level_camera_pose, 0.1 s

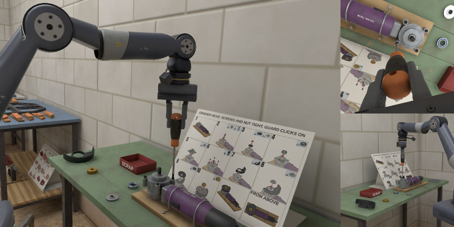R 27 162 750, 1 100 0, -99 1 16, 31. Camera 411, 1 17 98, 100 -6 0
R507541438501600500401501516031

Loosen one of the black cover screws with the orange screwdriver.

R506541438501600500407501464000
